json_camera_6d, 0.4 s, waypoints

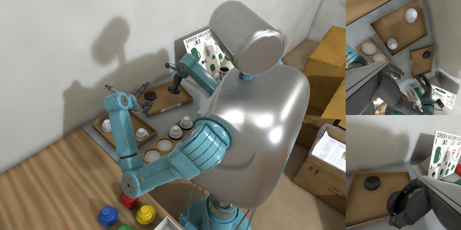R 7 -148 1317, -35 78 51, 20 -47 86, 69, tips 15 4 125, 21 88 125, 4 89 126. L -108 -91 1040, 51 -61 61, -1 -71 -70, 87, tips 15 4 124, 21 -98 125, 4 -97 126. Base. Camera 1796, -1 -72 -70
{"right": {"position": [0.007, -0.148, 1.317], "rotation": [-0.915, -0.403, -0.006, 0.203, -0.473, 0.857], "gripper": 0.069, "thumb": [0.015, 0.004, 0.125], "index": [0.021, 0.088, 0.125], "middle": [0.004, 0.089, 0.126]}, "left": {"position": [-0.108, -0.091, 1.040], "rotation": [-0.858, -0.352, 0.373, -0.012, -0.714, -0.700], "gripper": 0.087, "thumb": [0.015, 0.004, 0.124], "index": [0.021, -0.098, 0.125], "middle": [0.004, -0.097, 0.126]}, "base": [0.000, 0.000, 0.000]}

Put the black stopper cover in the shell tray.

{"right": {"position": [-0.016, -0.143, 1.241], "rotation": [-0.808, -0.536, -0.244, -0.101, -0.282, 0.954], "gripper": 0.054, "thumb": [0.016, 0.021, 0.124], "index": [0.021, 0.078, 0.125], "middle": [0.004, 0.081, 0.125]}, "left": {"position": [-0.108, -0.091, 1.040], "rotation": [-0.858, -0.352, 0.373, -0.012, -0.714, -0.700], "gripper": 0.086, "thumb": [0.015, 0.004, 0.124], "index": [0.021, -0.098, 0.125], "middle": [0.004, -0.098, 0.125]}, "base": [0.000, 0.000, 0.000]}
